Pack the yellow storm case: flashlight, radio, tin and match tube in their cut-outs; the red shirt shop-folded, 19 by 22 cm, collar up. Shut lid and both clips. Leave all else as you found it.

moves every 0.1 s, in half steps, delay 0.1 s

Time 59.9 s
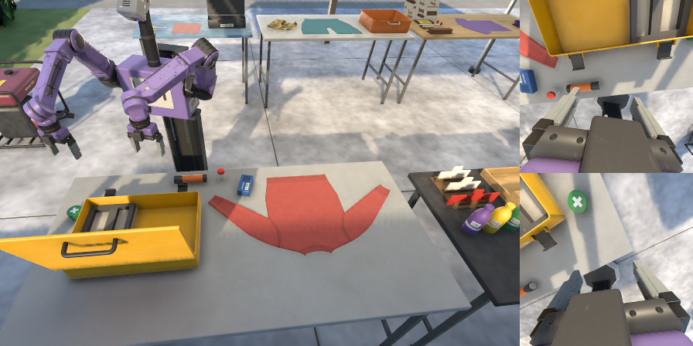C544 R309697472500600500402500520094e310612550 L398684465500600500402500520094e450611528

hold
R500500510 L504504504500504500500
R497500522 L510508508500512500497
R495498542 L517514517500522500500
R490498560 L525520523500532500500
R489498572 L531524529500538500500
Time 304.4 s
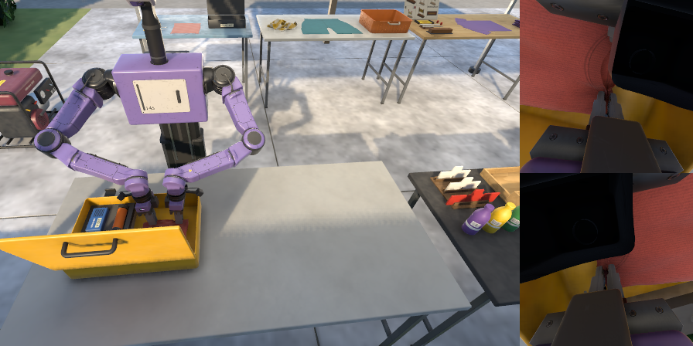C544 R398745425509599487511486402009e315669456 L424745427494599485489514598009e498679479

R500506492 L500504494
R500504492 L502504492
R500504492
hold
hold
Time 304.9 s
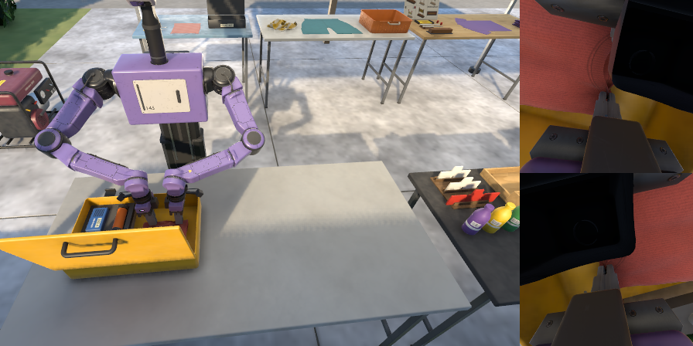C544 R398745424509599486511486402004e316669456 L424745425494599485489514598004e498679478

hold
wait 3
R500500500504500500500 L500498498504500500500
R500494500506502500500 L500492500506502500500
R500486502510502500495 L500486502508502502500
R500478504510500502500 L500480504510500502495
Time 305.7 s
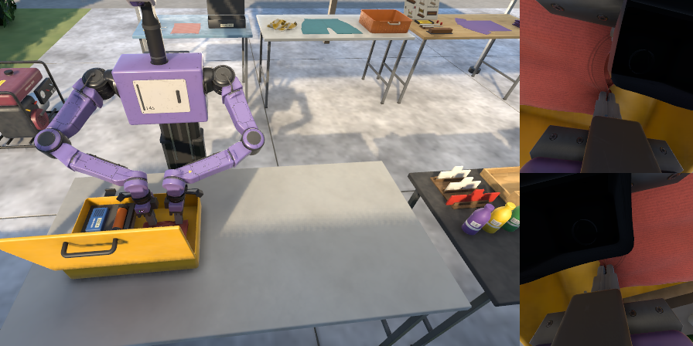C544 R398744423509599489510488401003e316668455 L424744425494599487490512599003e498678478

R498474508512500502500 L500474508510500502500
R500474510512500502500 L500474510510500500500
R498478510510500500500 L498478512510500500500
R500482508508500500500 L498482510508500500500
R498490506 L498490506506500500500
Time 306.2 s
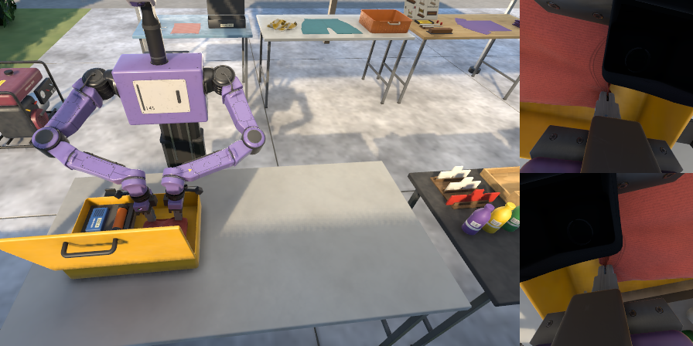C544 R398739425508600496510495401002e316666454 L424739427493600494490505599002e498676476

R500496504
hold
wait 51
R500498504502500500500 L500498504502500500500e500506504
R498498508506500500500 L500498510504500500500
R498498514508500500500 L499498516508500500500
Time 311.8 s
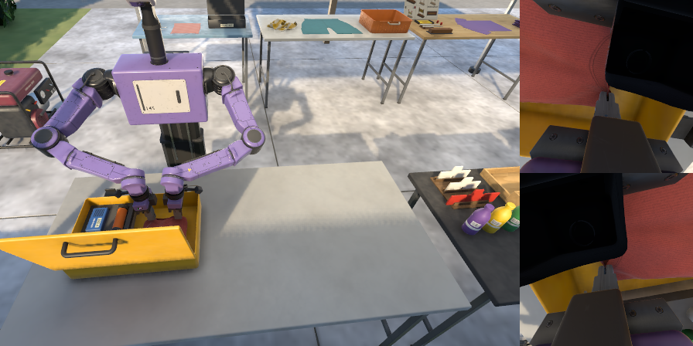C544 R398738426508600498510497401002e316665454 L424738428493600496490503599002e498675476

R497498518510500500500e500506502 L499498520510500500500
R497500520510500502500 L497500520510500502500
R497502520512500502500 L497502520510500502500
R499506518512500502500 L497506520510500502500
R499508518510500500500 L499508520512500500500
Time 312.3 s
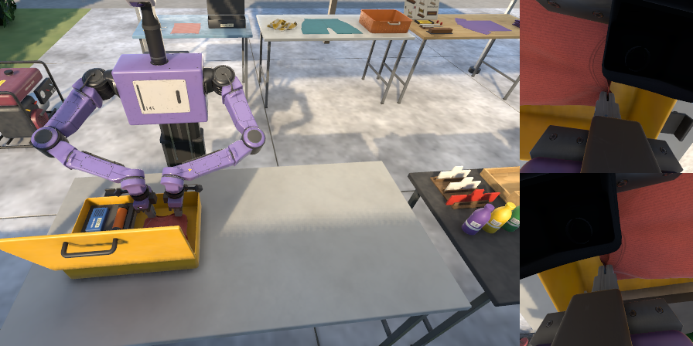C544 R397738429507600504510504401002e316665454 L424738431492600502489497599002e498675476

R499512516510500500500 L499512518512500500500
R498514514510500500500 L497514516510500500500
R498516512510500500500 L498516514510500500500
R500516510508500500500 L498516512508500502500
R500516508506500500500 L500516508508500502500
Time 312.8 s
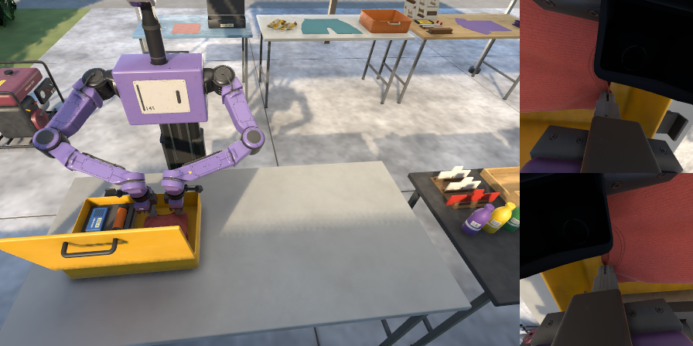C544 R397741432507599512510511401002e317666454 L423740435491599510489489599002e497676476

R500514504504500500500 L500514504e494512504
L500508502504500500500
R500504500502500500500 L500504500
hold
hold
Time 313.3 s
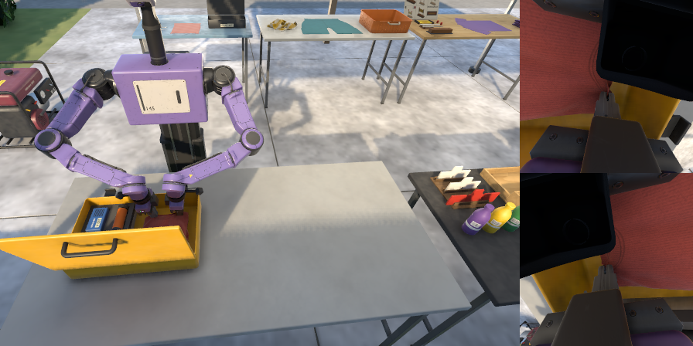C544 R397743433507599515510514402002e318667454 L423743436490599514490485598002e496678476

hold
hold
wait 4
R500500504500500500510 L500500504500500500510
R500500506 L500500506
R500500506 L500500506
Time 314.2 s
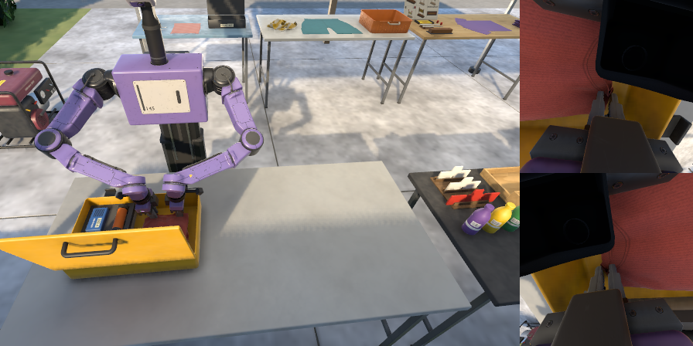C544 R397743433506599515510514402012e318667454 L423743436490599514490485598012e496678476

R500500506500500500506 L500500506500500500506
R500500506 L500500506
R500500506500500500506 L500500508500500500506
R500500508 L498500508
L498500506
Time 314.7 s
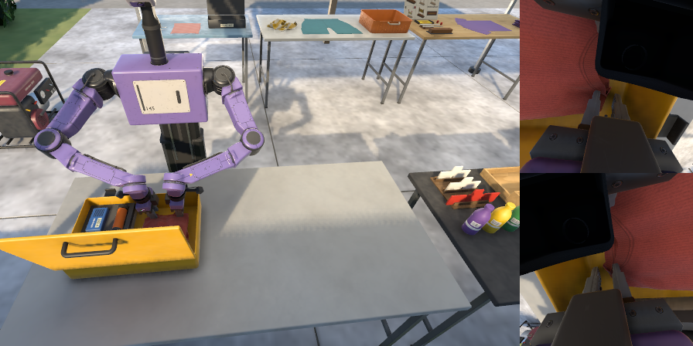C544 R397743435506599515510514402024e317667454 L423743437491599514490486598024e497678477

R500500506 L498500504
R500498502 L500498502
R500488500e498500502 L500488500
R500476498e496494500 L500476498
R500460496e496486496 L500460496
